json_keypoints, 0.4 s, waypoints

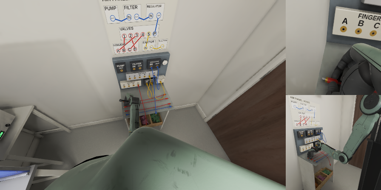R 456 -501 798, 42 17 -89, 37 -93 0, 0, tips 23 40 128, 24 67 131, 8 52 90, -13 48 80. Base. Head -65 52. Camera 61 -68 1625, 26 -56 -79, -91 -42 0
{"arm": {"points": [405.6, -521.4, 904.8, 452.1, -491.9, 797.7, 459.6, -510.6, 797.7], "thumb": [22.8, 40.4, 128.3], "index": [24.5, 67.4, 130.9], "middle": [8.2, 52.1, 89.5], "ring": [-13.4, 48.5, 79.5]}, "base": [0.0, 0.0, 0.000], "head": [-1.142, 0.907]}

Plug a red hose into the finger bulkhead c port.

{"arm": {"points": [405.5, -520.9, 911.3, 451.7, -491.2, 804.2, 459.2, -509.8, 804.1], "thumb": [23.8, 55.0, 121.2], "index": [27.6, 53.4, 121.7], "middle": [8.2, 52.1, 85.5], "ring": [-13.4, 48.5, 75.9]}, "head": [-1.141, 0.907]}
